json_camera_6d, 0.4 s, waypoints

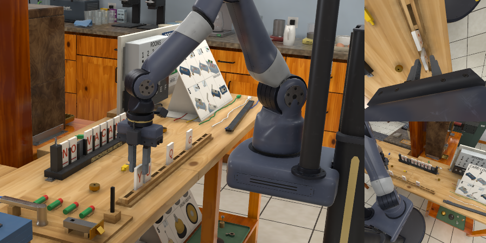R -113 122 1415, -5 96 28, 92 15 -35, 26. Base. Camera 1389, 5 -96 -28
{"arm": {"position": [-0.113, 0.122, 1.415], "rotation": [0.378, -0.240, 0.894, 0.924, 0.148, -0.351], "gripper": 0.026}, "base": [0.000, 0.000, 0.000]}

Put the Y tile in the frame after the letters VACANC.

{"arm": {"position": [-0.114, 0.121, 1.416], "rotation": [0.378, -0.238, 0.894, 0.924, 0.147, -0.352], "gripper": 0.026}, "base": [0.000, 0.000, 0.000]}
